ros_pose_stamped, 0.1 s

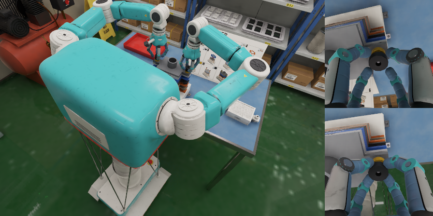R 430 -84 228, 0 0 -100, -70 -71 0, 24, tips 0 -19 123, 19 0 123, 0 18 122, -19 0 122. L 409 92 232, 0 0 -100, -66 75 0, 35, tips 0 24 123, 25 0 123, 0 -24 123, -25 0 123. Base. Camera -266 -366 836, 53 31 -79, 57 -82 6
right_pose: {position: {x: 0.4305, y: -0.0835, z: 0.2282}, orientation: {x: -0.925, y: 0.379, z: 0.002, w: 0.002}}
right_gripper: {position: 0.0243}
right_thumb: {thumb_x: 0.0000, thumb_y: -0.0195, thumb_z: 0.1229}
right_index: {index_x: 0.0185, index_y: 0.0000, index_z: 0.1225}
right_middle: {middle_x: 0.0000, middle_y: 0.0182, middle_z: 0.1222}
right_ring: {ring_x: -0.0191, ring_y: 0.0000, ring_z: 0.1222}
left_pose: {position: {x: 0.4091, y: 0.0921, z: 0.2320}, orientation: {x: 0.352, y: -0.936, z: 0.000, w: 0.001}}
left_gripper: {position: 0.0351}
left_thumb: {thumb_x: 0.0000, thumb_y: 0.0241, thumb_z: 0.1232}
left_index: {index_x: 0.0247, index_y: 0.0000, index_z: 0.1230}
left_middle: {middle_x: 0.0000, middle_y: -0.0244, middle_z: 0.1234}
left_ring: {ring_x: -0.0245, ring_y: 0.0000, ring_z: 0.1230}
base: {forward: 0.0000, left: 0.0000, turn_left: 0.000}

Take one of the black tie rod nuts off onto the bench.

right_pose: {position: {x: 0.4306, y: -0.0834, z: 0.2286}, orientation: {x: -0.977, y: 0.212, z: 0.000, w: 0.002}}
right_gripper: {position: 0.0259}
right_thumb: {thumb_x: 0.0000, thumb_y: -0.0210, thumb_z: 0.1229}
right_index: {index_x: 0.0201, index_y: 0.0000, index_z: 0.1225}
right_middle: {middle_x: 0.0000, middle_y: 0.0199, middle_z: 0.1222}
right_ring: {ring_x: -0.0207, ring_y: 0.0000, ring_z: 0.1223}
left_pose: {position: {x: 0.4091, y: 0.0918, z: 0.2316}, orientation: {x: 0.185, y: -0.983, z: -0.001, w: 0.002}}
left_gripper: {position: 0.0259}
left_thumb: {thumb_x: 0.0000, thumb_y: 0.0192, thumb_z: 0.1232}
left_index: {index_x: 0.0201, index_y: 0.0000, index_z: 0.1230}
left_middle: {middle_x: 0.0000, middle_y: -0.0184, middle_z: 0.1234}
left_ring: {ring_x: -0.0199, ring_y: 0.0000, ring_z: 0.1230}
base: {forward: 0.0001, left: 0.0000, turn_left: 0.001}
